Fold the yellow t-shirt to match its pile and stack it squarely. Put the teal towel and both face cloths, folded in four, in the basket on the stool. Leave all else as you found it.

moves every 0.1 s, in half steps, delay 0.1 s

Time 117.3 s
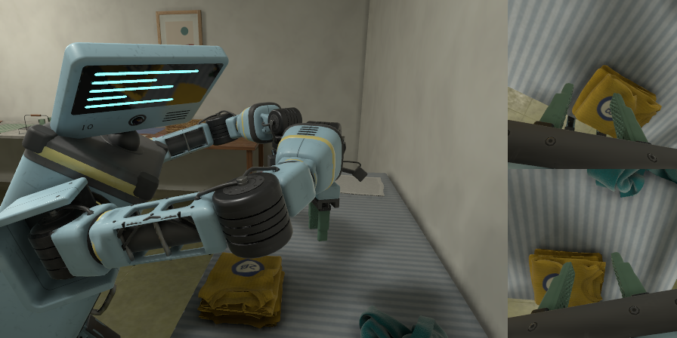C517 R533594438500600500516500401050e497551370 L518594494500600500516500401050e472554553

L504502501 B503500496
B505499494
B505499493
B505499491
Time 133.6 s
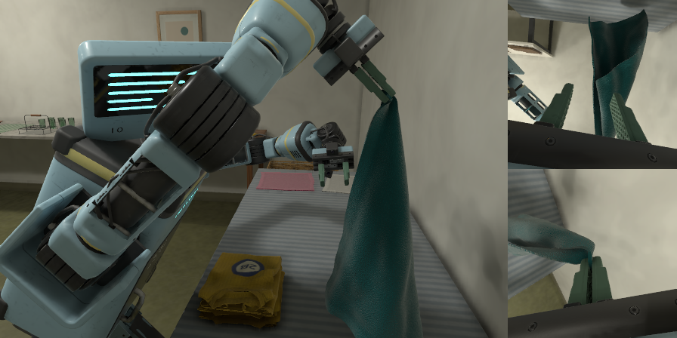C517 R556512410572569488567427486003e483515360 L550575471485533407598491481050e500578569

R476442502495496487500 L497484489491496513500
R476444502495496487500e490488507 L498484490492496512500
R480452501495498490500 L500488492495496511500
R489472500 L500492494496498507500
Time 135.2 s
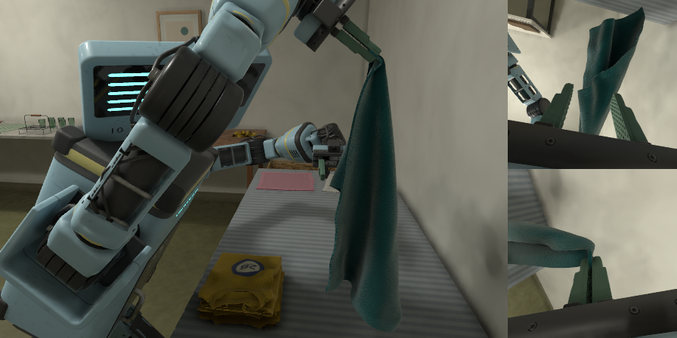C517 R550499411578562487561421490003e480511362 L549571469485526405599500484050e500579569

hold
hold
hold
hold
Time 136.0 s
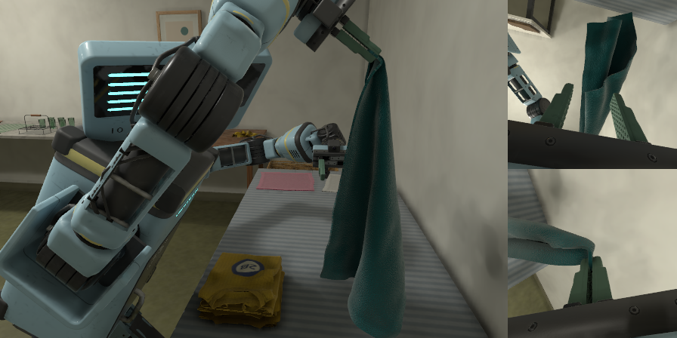C517 R550499411578562487561421490003e480511362 L549571469485526405599500484050e500579569

hold
hold
hold
hold
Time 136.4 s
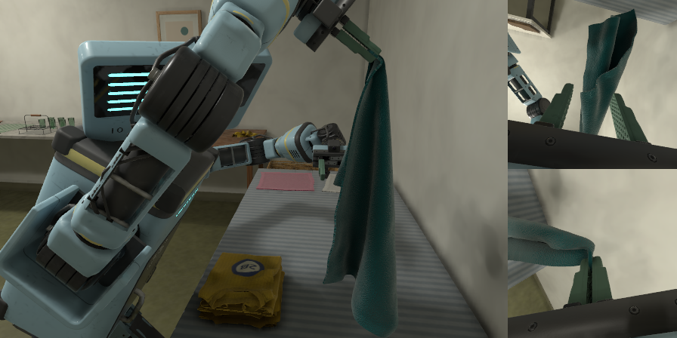C517 R550499411578562487561421490003e480511362 L549571469485526405599500484050e500579569

hold
hold
hold
hold
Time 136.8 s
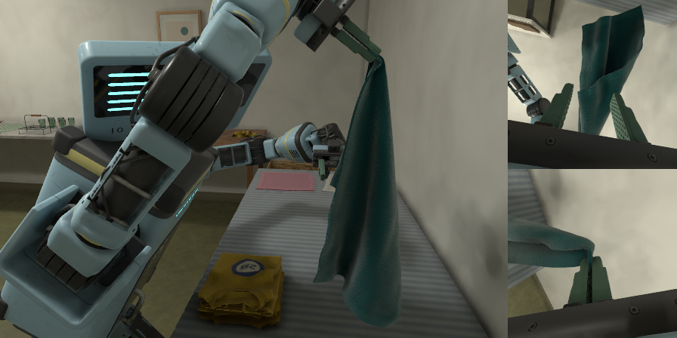C517 R550499411578562487561421490003e480511362 L549571469485526405599500484050e500579569

hold
hold
hold
hold
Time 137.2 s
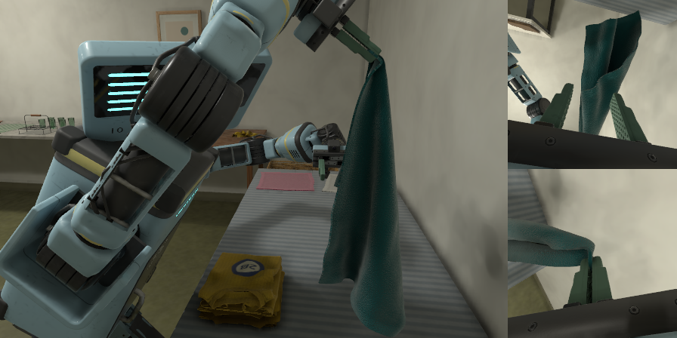C517 R550499411578562487561421490003e480511362 L549571469485526405599500484050e500579569

hold
hold
hold
hold
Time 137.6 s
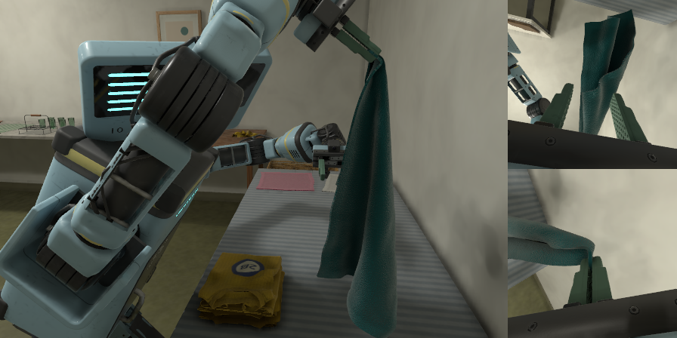C517 R550499411578562487561421490003e480511362 L549571469485526405599500484050e500579569

hold
hold
hold
hold
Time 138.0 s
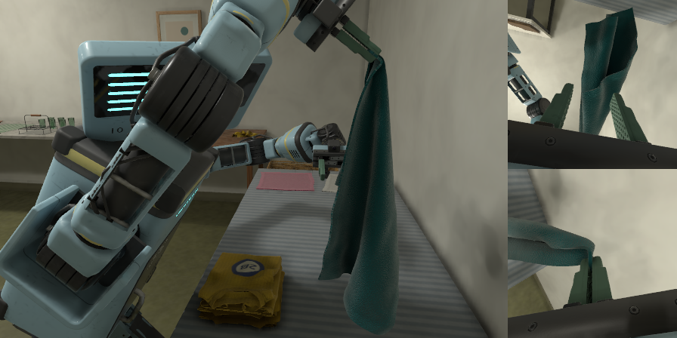C517 R550499411578562487561421490003e480511362 L549571469485526405599500484050e500579569

hold
hold
hold
hold
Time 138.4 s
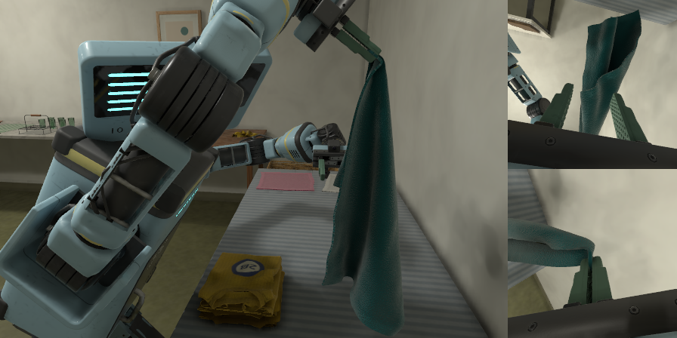C517 R550499411578562487561421490003e480511362 L549571469485526405599500484050e500579569

hold
hold
hold
hold
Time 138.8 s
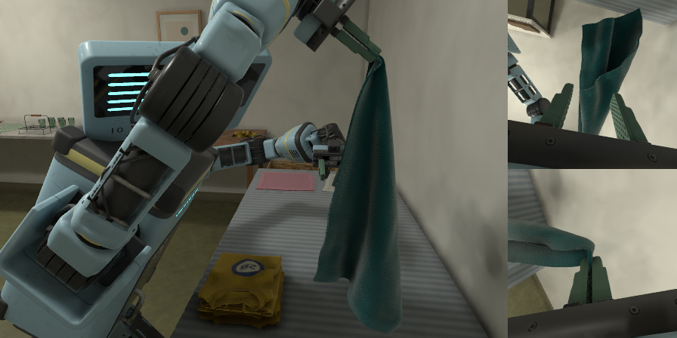C517 R550499411578562487561421490003e480511362 L549571469485526405599500484050e500579569

B499502500
B499505500
B499507500
B498509499
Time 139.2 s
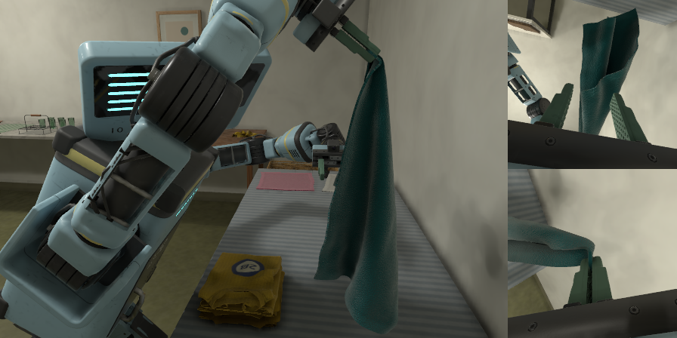C517 R550499412578562487561421490003e480511363 L549571471485526405599500484050e500579571

B497512499
B496514499
B496516500
B496518500
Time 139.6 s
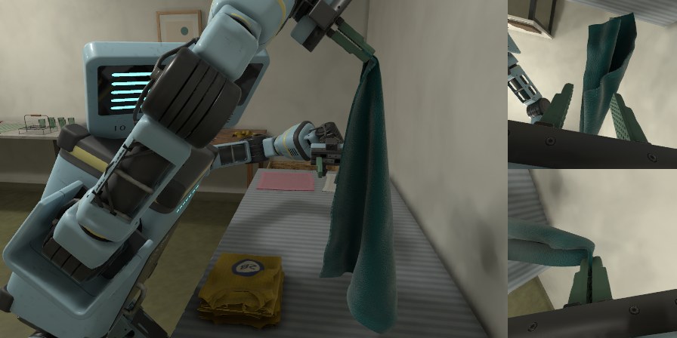C517 R549499418578562487561421490003e479511369 L548571476484526405599500484050e500579577

B495520499
B495522499
L499500501 B495523499
B494525499
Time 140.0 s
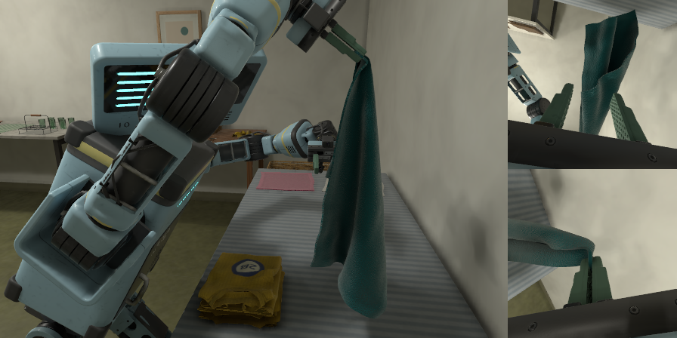C517 R548499428578562487561421490003e478511379 L547571486484526405599500484050e499579586

B493527499
B493529499
B493531498
B492532498
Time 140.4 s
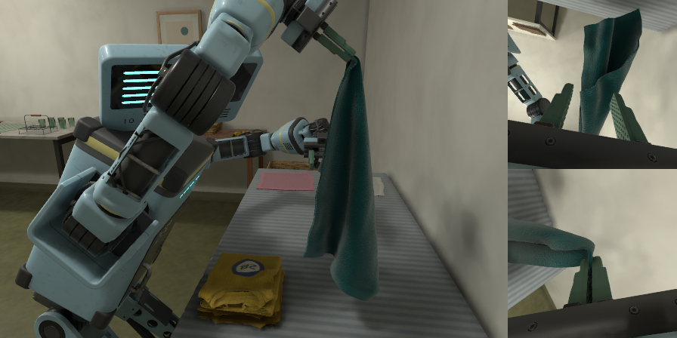C517 R546499440578562487561421490003e476511391 L546571498484526405599500483050e498579599

B492533499
B492534499
B492535498
B491537498
